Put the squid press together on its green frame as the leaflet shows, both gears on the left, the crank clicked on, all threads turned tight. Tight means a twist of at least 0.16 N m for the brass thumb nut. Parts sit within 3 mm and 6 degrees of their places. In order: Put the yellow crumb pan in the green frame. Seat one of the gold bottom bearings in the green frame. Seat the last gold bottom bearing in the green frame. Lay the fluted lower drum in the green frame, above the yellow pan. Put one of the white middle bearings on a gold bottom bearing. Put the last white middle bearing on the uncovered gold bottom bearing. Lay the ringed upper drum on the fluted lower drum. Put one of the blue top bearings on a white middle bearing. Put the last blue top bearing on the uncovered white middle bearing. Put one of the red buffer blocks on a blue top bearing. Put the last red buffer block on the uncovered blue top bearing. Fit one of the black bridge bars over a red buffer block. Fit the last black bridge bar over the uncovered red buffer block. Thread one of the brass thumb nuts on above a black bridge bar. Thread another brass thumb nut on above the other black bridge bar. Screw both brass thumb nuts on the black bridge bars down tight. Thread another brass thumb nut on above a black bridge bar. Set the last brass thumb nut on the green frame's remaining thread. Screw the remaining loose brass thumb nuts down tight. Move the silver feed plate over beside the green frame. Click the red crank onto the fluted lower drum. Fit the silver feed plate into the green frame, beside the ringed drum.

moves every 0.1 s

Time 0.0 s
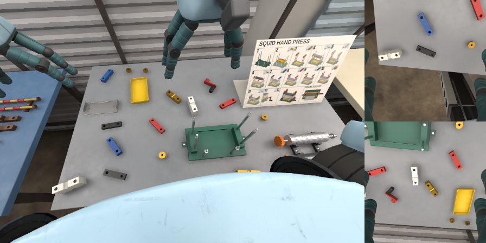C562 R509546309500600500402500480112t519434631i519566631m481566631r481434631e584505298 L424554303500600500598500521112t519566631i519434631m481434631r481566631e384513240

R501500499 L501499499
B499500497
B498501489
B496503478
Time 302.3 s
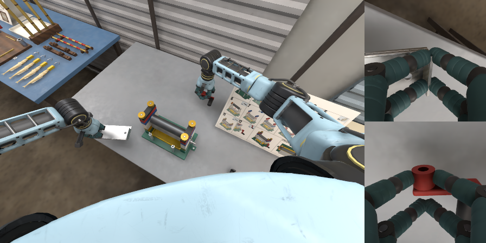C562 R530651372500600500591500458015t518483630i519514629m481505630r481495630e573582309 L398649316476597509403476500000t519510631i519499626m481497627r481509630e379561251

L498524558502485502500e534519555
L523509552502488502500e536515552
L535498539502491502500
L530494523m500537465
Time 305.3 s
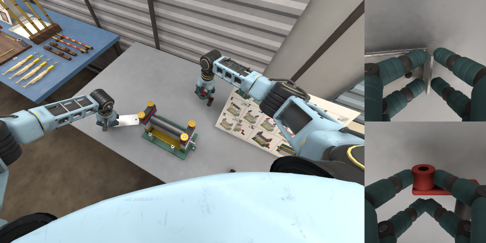C562 R530651372500600500591500458015t519483630i519514629m481505630r481495630e573582309 L404663335468595504406469484005t519516631i519494626m481493627r481514630e396571273

Ri499466478 L501475498501501492500i500490505m500494503r500502501
Ri499466478 L500470497502502483500t500503501i500490504m500490504r500504501
Ri499466478 L495471497504503471500m500491503
Ri499466478 L490475497505503464500t500502500r500503500
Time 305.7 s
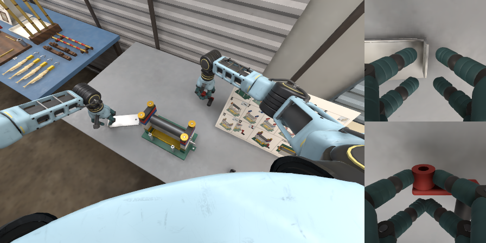C562 R530651372500600500591500458015t519483630i519514629m481505630r481495630e573582309 L404654335488599507402489486019t519518631i519483631m481484631r481518631e389566267

Ri499466478 L486481498506503464500
Ri499466478 L486486499506503470500i500498500m500498500r500501500
Ri499466478 L490491499504502481500
Ri499466478 L495494500503501490500
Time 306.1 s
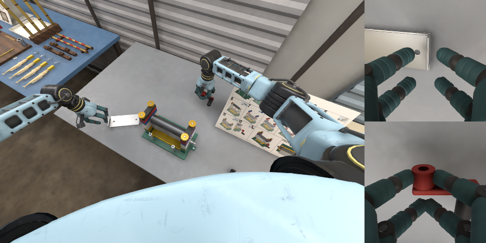C562 R530651372500600500591500458015t519483630i519514629m481505630r481495630e573582309 L401650335519598512403520489021t519519631i519481631m481482631r481519631e384566258

Ri499466478
hold
hold
hold
L502509499t500498499i500503499m500503499r500497499
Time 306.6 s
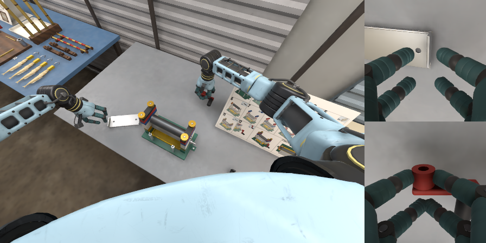C562 R530651372500600500591500458015t519483630i519514629m481505630r481495630e573582309 L401649335521597513403522489022t519519631i519481631m481481631r481519631e383566257

L503518500t500493498i500510497m500510497r500489497
L504526500t500496499i500506498m500506498r500493498
L504530500t500489496i500518493m500517493r500482493
L504528500t500498500i500503500m500503500r500496499
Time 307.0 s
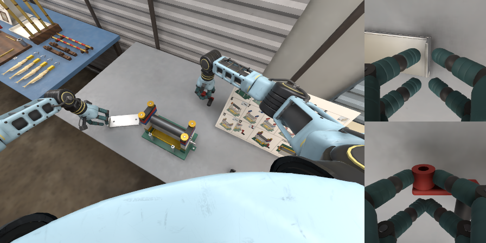C562 R530651372500600500591500458015t519483630i519514629m481505630r481495630e573582309 L402657335521597512403522489007t519513629i519489628m481490628r481510628e385569259

L504523499t500490496i500515494m500515494r500485493
L503514499t500506503i500490504m500491504r500509504
Li500489505
Li500489506m500498504r500508504
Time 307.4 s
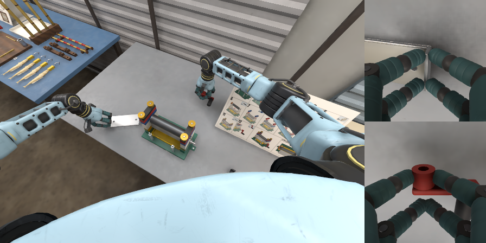C562 R529651372500600500591500458015t519483630i519514629m481505630r481495630e572582310 L402662335521597512403522489007t519513630i519489629m481489629r481510629e387572261

L500503500i500495503m500501502
hold
Li500499500m500505500
Lm500506500
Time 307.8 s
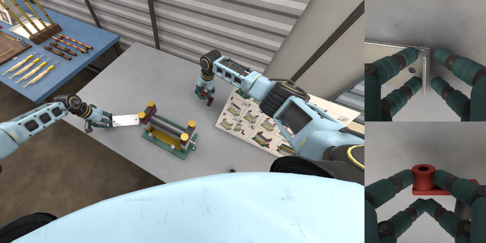C562 R530651372500600500591500458015t519483630i519514629m481505630r481495630e573582309 L402663335521597513403522489014t519515631i519485631m481490631r481514631e388573261

hold
Lt500488495i500520492m500519490r500480491
Lt500475487i500536477m500535473r500463476
Lt500468478i500545461m500542457r500455460
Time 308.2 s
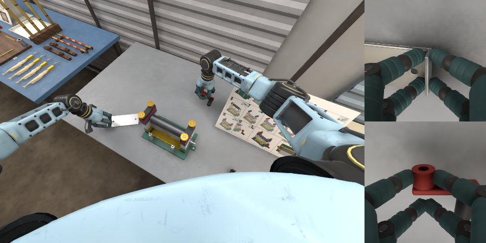C562 R530651372500600500591500458015t519483630i519514629m481505630r481495630e573582309 L402663335521597512403522489000t519510629i519494628m481496630r481510630e388573261

L500499499500500500500t500473482i500536469
Lr500458462
hold
hold
Li500535470
L501498499
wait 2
L501488499
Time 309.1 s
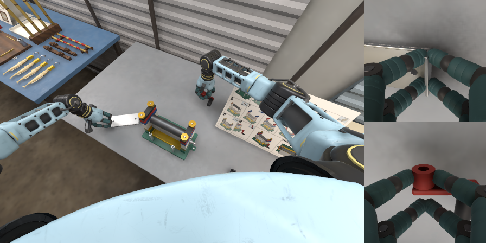C562 R530651372500600500591500458015t519483630i519514629m481505630r481495630e573582309 L402663335521597512403522489000t519509628i519495627m481496630r481509629e388573261

L500476499500501500500
L499457498500504500500
L498442495500507500500t500475483m500541456
L498432484500510500500e480467480
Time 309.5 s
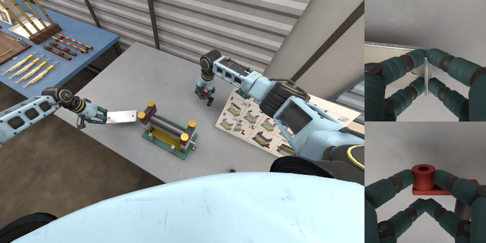C562 R530651372500600500591500458015t519483630i519514629m481505630r481495630e573582309 L402649335521597512403521494000t519508628i519495627m481496630r481509629e384567258

L499432471500512500500e478468470
L507444452499514500500
L517460438499516500500
L530475430499517499500
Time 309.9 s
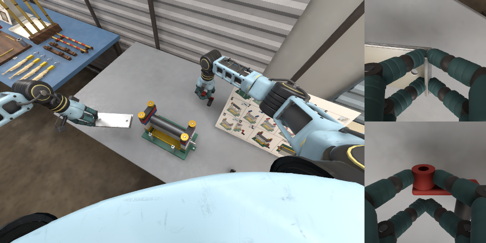C562 R530651372500600500591500458015t519483630i519514629m481505630r481495630e573582309 L404632320521597509402520509000t519508628i519495627m481496630r481509629e377558245

L541486430499517499500
L553493436498518499500
L563498446498518499500
L572502463499517498500
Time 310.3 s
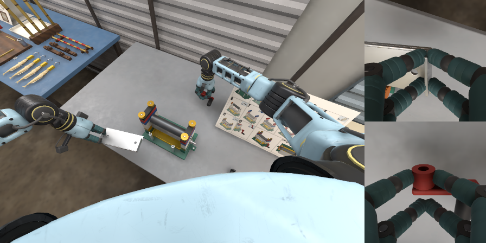C562 R530651372500600500591500458015t519483630i519514629m481505630r481495630e573582310 L421630301522598504406520527000t519508628i519495627m481496630r481509629e374555234

L578505481499516498500t500475484i500535471r500458462e507511534
L579507501499515498500e515516556
L574507517499514498500e523517567
L563507525500511499500
